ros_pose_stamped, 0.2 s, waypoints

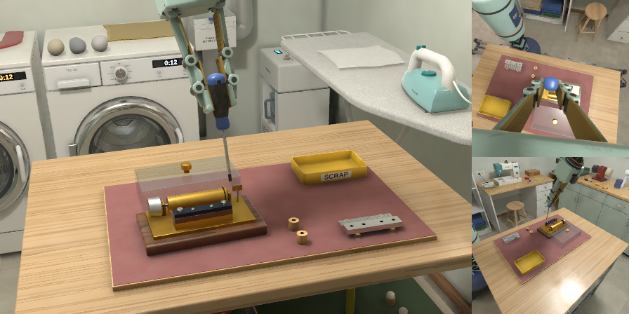R 579 -511 274, -14 41 -90, 99 15 -8, 30. Camera 755 580 652, -17 -90 -41, -98 20 -3
pose: {position: {x: 0.5794, y: -0.5114, z: 0.2738}, orientation: {x: -0.642, y: -0.733, z: -0.113, w: 0.193}}
gripper: {position: 0.0303}

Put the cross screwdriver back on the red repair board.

pose: {position: {x: 0.5662, y: -0.5393, z: 0.2611}, orientation: {x: -0.763, y: -0.580, z: -0.157, w: 0.237}}
gripper: {position: 0.0009}
